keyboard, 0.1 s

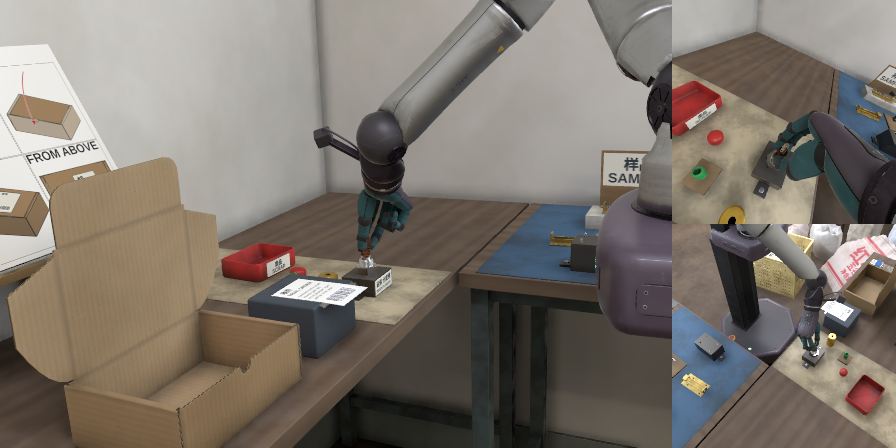R 30 346 1202, -30 95 13, 40 1 92, 8, tips 15 35 124, 24 58 125, 6 60 125, -10 41 59, -21 40 53. Base. Camera 431, -1 25 97, 100 6 0

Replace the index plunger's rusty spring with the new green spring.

> r8 x8
